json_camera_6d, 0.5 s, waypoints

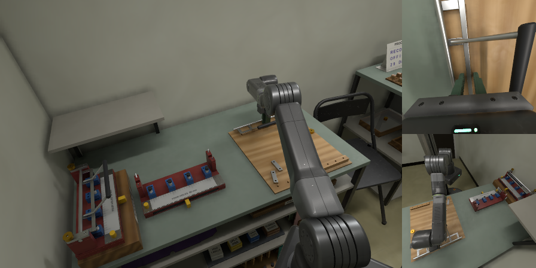R 333 -58 1308, 10 77 63, 35 56 -75, 21. Base. Camera 851, -10 -77 -63
{"arm": {"position": [0.333, -0.058, 1.308], "rotation": [0.932, -0.293, 0.214, 0.349, 0.562, -0.750], "gripper": 0.021}, "base": [0.000, 0.000, 0.000]}

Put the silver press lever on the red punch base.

{"arm": {"position": [0.333, -0.054, 1.310], "rotation": [0.932, -0.293, 0.214, 0.349, 0.567, -0.746], "gripper": 0.000}, "base": [0.000, 0.000, 0.000]}
